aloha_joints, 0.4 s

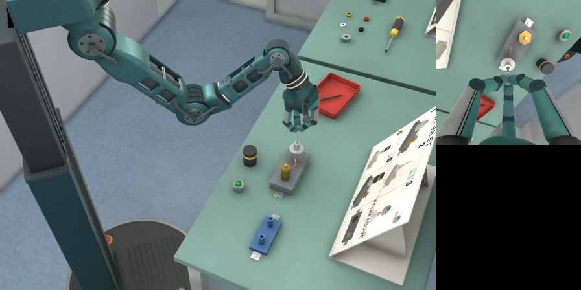R joints 9 31 97 -21 -93 -154, 559 -117 168, 0 0 -100, -73 69 0, 1, tips 0 -9 152, 7 4 152, -8 5 152. Torso joints 724. Base. Camera 85 -1066 1272, 16 65 -75, 95 -30 -5
[0.160, 0.543, 1.695, -0.370, -1.630, -2.681, 0.01, 0.000, -0.009, 0.152, 0.007, 0.004, 0.152, -0.008, 0.005, 0.152, 0.724, 0.000, 0.000, 0.000]

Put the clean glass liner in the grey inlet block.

[0.157, 0.512, 1.657, -0.371, -1.567, -2.654, 0.00, 0.000, 0.000, 0.147, -0.005, -0.004, 0.144, 0.003, -0.003, 0.145, 0.724, 0.000, 0.000, 0.000]
